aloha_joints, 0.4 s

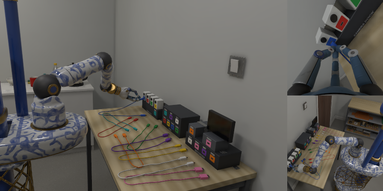R joints -26 70 37 80 52 -70 128, 648 397 86, 92 -5 -38, -38 1 -92, 0, tips 0 -5 149, 8 5 148, -7 5 149. Torso joints 514. Base. Camera 59 -1050 547, 38 88 -27, 92 -39 4
[-0.455, 1.218, 0.649, 1.394, 0.910, -1.221, 2.241, 0.00, 0.000, -0.005, 0.149, 0.008, 0.005, 0.148, -0.007, 0.005, 0.149, 0.514, 0.000, 0.000, 0.000]

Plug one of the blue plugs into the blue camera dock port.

[-0.474, 1.243, 0.590, 1.403, 0.783, -1.262, 2.333, 0.00, 0.000, 0.005, 0.144, -0.001, -0.001, 0.143, 0.003, -0.002, 0.142, 0.514, 0.000, 0.000, 0.001]
